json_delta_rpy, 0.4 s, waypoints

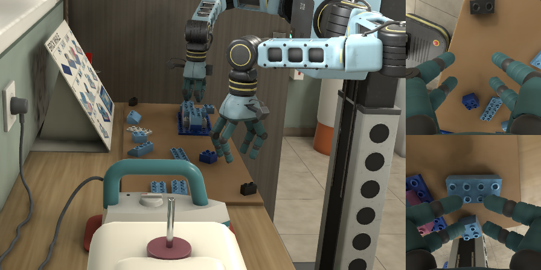R 376 -173 35, 0 0 -100, -28 -96 0, 21, tips 19 -18 109, 19 18 109, -19 18 109, -19 -18 109. L 341 382 77, 0 -2 -100, 92 39 0, 44, tips 19 30 131, 19 -30 131, -19 -30 131, -19 30 131. Base. Camera 583 1559 506, -13 -94 -31, -99 12 6

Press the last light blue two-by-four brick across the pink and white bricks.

{"right": {"position": {"x": 0.2, "y": 0.1, "z": 0.0}, "rotation": {"roll": -0.1, "pitch": 0.0, "yaw": 0.0}, "thumb": {"thumb_x": 0.0, "thumb_y": 0.6, "thumb_z": 0.2}, "index": {"index_x": 0.0, "index_y": 0.1, "index_z": 0.2}, "middle": {"middle_x": 0.0, "middle_y": 0.2, "middle_z": 0.1}, "ring": {"ring_x": 0.0, "ring_y": -0.2, "ring_z": 0.1}}, "left": {"position": {"x": -8.6, "y": 53.2, "z": -19.1}, "rotation": {"roll": 0.7, "pitch": 0.2, "yaw": 3.4}, "index": {"index_x": 0.0, "index_y": -0.1, "index_z": 0.0}, "middle": {"middle_x": 0.0, "middle_y": -0.1, "middle_z": 0.0}, "ring": {"ring_x": 0.0, "ring_y": 1.0, "ring_z": 0.3}}, "base": {"forward": 0.1, "left": -0.1, "turn_left": 0.0}}
